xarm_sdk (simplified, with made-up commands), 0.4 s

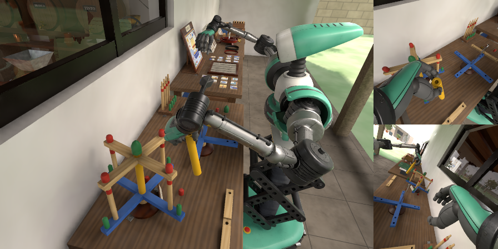R 474 -270 434, 3 47 -88, 31 83 46, 46, tips 15 16 124, 21 77 125, 4 77 125, -12 78 122, -28 79 109. L 415 446 363, -32 -44 -84, -93 33 18, 19, tips 15 -29 124, 24 -62 125, 6 -64 125, -11 -43 56, -22 -42 51. Base. Camera 317 978 774, 17 -81 -56, -98 -22 2
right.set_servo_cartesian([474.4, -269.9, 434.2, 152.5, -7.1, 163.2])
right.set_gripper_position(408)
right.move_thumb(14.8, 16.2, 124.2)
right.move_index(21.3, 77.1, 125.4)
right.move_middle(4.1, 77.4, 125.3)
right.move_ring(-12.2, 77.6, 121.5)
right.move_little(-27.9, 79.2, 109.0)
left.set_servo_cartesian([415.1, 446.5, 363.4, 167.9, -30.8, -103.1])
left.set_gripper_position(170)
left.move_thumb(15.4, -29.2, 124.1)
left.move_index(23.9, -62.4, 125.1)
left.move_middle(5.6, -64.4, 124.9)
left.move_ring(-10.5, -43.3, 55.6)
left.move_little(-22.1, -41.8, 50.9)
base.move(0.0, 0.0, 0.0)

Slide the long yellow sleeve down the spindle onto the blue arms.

right.set_servo_cartesian([474.4, -270.1, 434.3, 152.5, -7.0, 163.2])
right.set_gripper_position(411)
right.move_thumb(14.9, 15.8, 124.3)
right.move_middle(4.1, 77.5, 125.3)
right.move_ring(-12.1, 77.7, 121.5)
right.move_little(-27.9, 78.6, 109.1)
left.set_servo_cartesian([417.3, 347.2, 389.0, 171.5, -30.3, -110.4])
left.set_gripper_position(35)
left.move_thumb(16.5, -45.9, 119.1)
left.move_index(22.7, -54.3, 123.0)
left.move_middle(5.6, -57.3, 122.6)
left.move_ring(-10.7, -43.6, 55.4)
left.move_little(-21.7, -41.8, 50.9)
base.move(-0.1, 0.0, 0.0)
